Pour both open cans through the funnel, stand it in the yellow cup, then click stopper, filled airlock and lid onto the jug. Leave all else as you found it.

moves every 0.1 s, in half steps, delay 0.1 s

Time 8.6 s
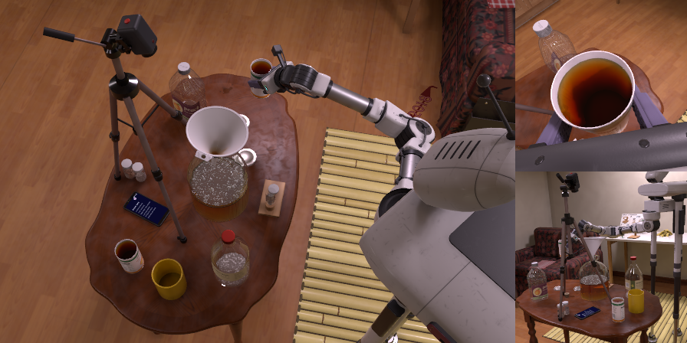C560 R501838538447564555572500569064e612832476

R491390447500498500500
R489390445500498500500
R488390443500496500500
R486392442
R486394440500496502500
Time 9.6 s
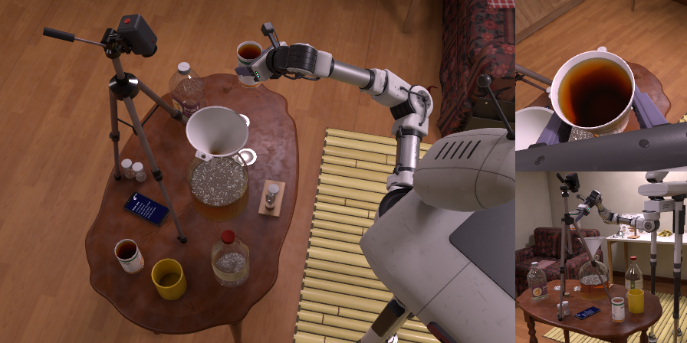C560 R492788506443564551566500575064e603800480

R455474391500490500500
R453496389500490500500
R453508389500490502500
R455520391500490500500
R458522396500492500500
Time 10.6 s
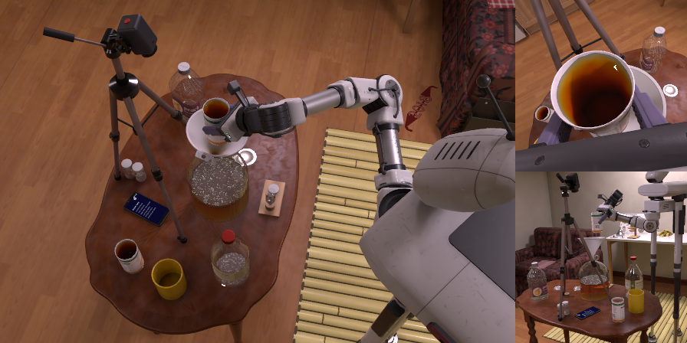C560 R472790460437565543556500583064e580788479

R498500492
hold
hold
hold
R501496496492500500500
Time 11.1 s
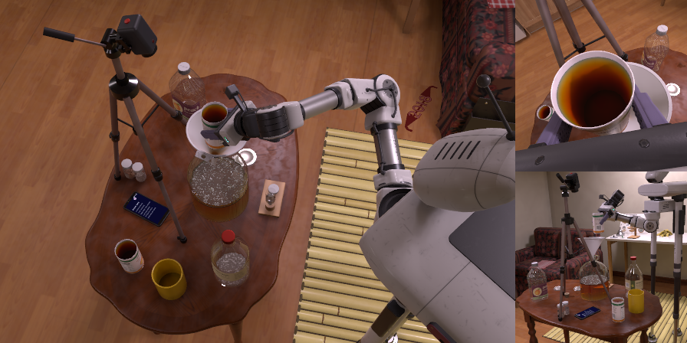C560 R471791459437565543556500583064e578788479

R500494492483500495500
R502494487474500493500
R501494485470500492500
R501496485467500490500
R500496488467500490500
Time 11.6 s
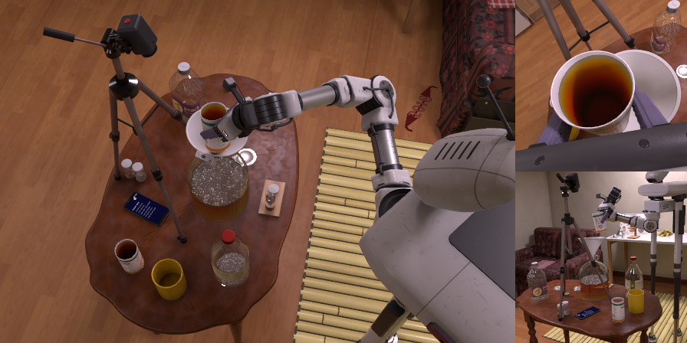C560 R471790456441576527556514581064e575789479

R502496491472500492500
R502496491476500493500
R505496493478500492500
R502496491478500494500
R503498493478502494500
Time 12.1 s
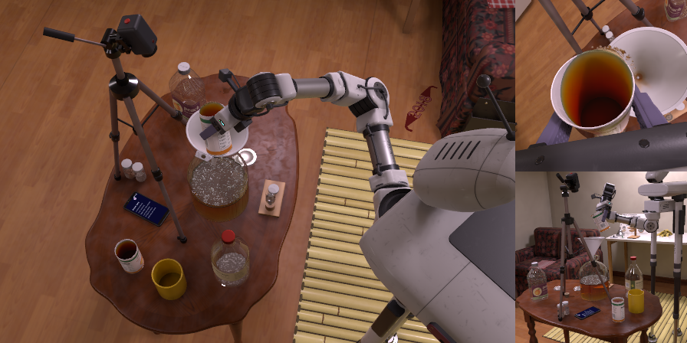C560 R472790454446584509557528577064e572791479

R503500493478502494500
R503500493480500494500
R503500493483500495500
R503500493483500495500
R503502495483500495500
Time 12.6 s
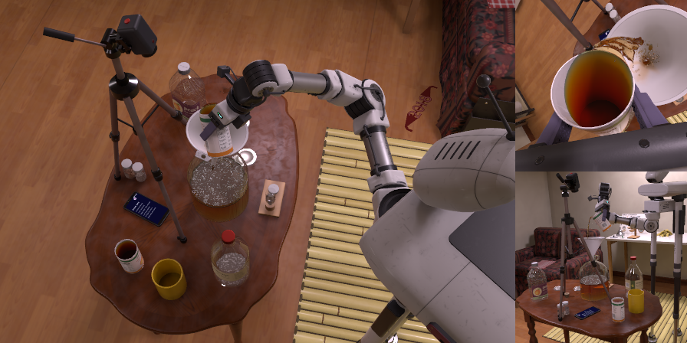C560 R472790452450586497559537571064e570793479

R501502496483500495500
R501502496485500495500
R501500496485500495500
R502500498487500495500
R502500498487500497500
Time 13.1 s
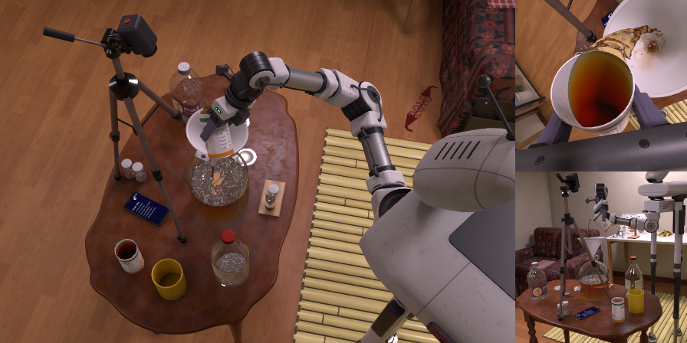C560 R472791451453587484561545566064e568796479

R502502498487500497500
R502502498487500497500
R502502498489500496500
R502500498489500498500
R502500498489500498500e494518501
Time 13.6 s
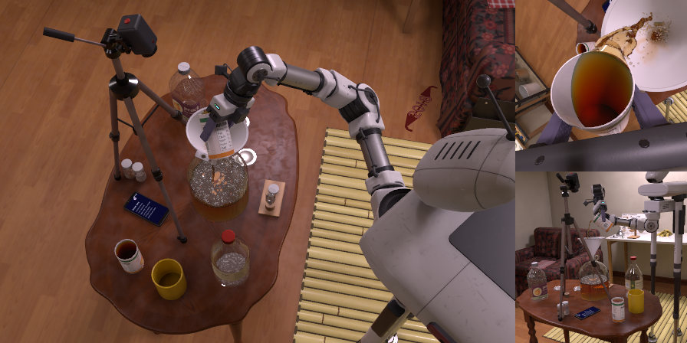C560 R472792451456586475562550561064e567799480

R502502498489500496500
R500502498489500496500
R502502500491500496500
R502502500491500498500
R502502500491500498500
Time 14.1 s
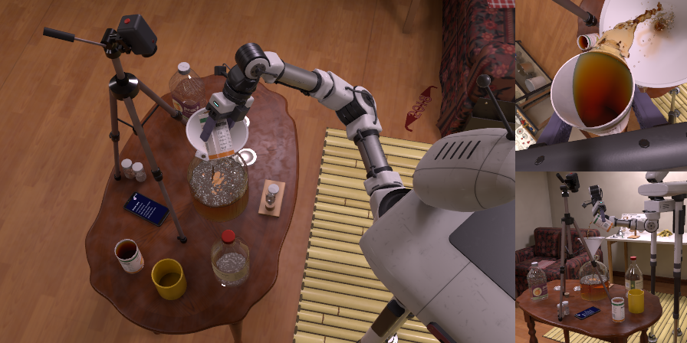C560 R473793451458585468563552557064e565801480

R500502498491500498500
R500502500491500498500
R500502500493500497500
R502500500494500499500
R502500498494500499500
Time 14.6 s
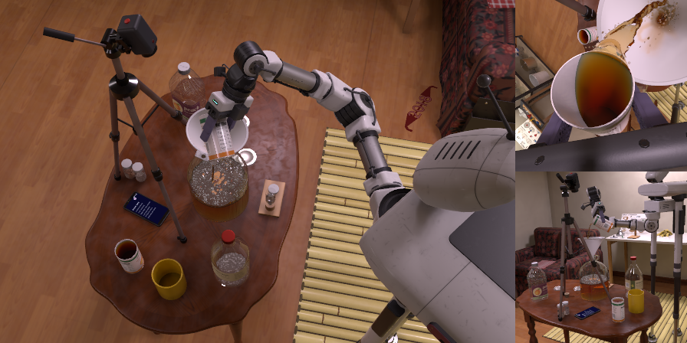C560 R473794450460584462564555553064e565803480

R502502500491502498500
R500502500
R500502500493500497500
R500502500494498499500
R500502500494500499500
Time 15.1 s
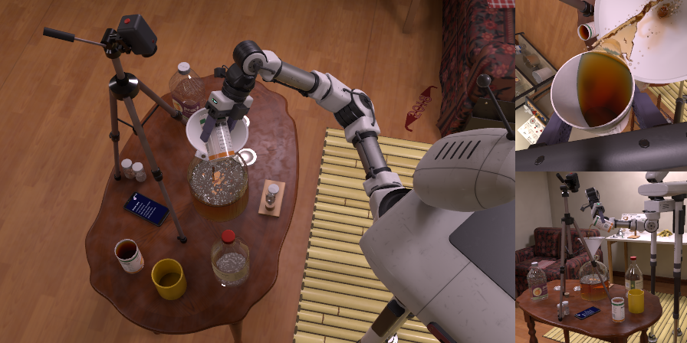C560 R473795450461582458566557550064e565805480

R500500500494500499500
hold
hold
R500500500498500498500
R500502502496500499500
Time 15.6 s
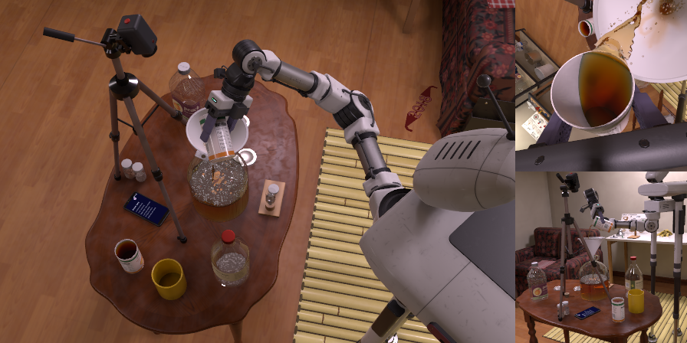C560 R473795450462580455566558548064e564806480

R500502502493500497500
R502500500493500497500
R502500498493500497500
R500502500494500499500
R500502502494500499500
